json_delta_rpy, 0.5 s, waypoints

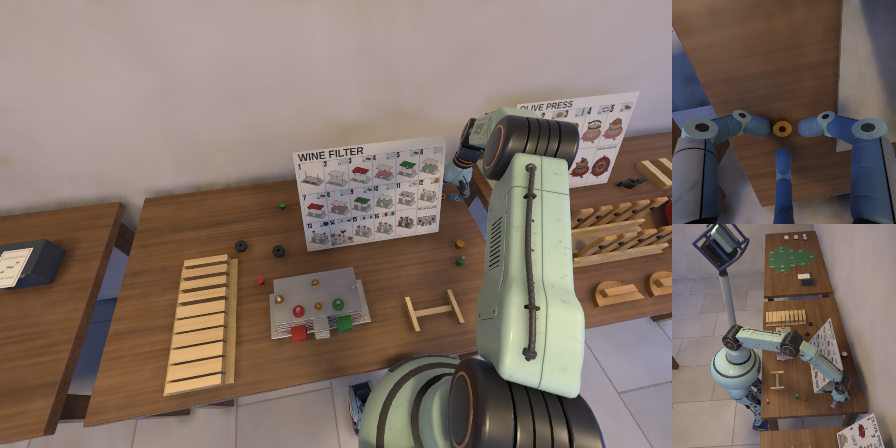R 582 -274 17, 0 6 -100, 64 77 5, 34, tips 0 -25 133, 22 13 132, -22 12 132. Base. Head -10 56. Camera 39 197 754, 55 -10 -83, -17 -98 0

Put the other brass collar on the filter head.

{"arm": {"position": {"x": 0.6, "y": -1.0, "z": -20.1}, "rotation": {"roll": -0.5, "pitch": 0.1, "yaw": 0.0}, "thumb": {"thumb_x": 0.0, "thumb_y": -0.6, "thumb_z": 0.0}, "index": {"index_x": 0.2, "index_y": 0.2, "index_z": 0.1}, "middle": {"middle_x": -0.1, "middle_y": 0.1, "middle_z": -0.1}}}
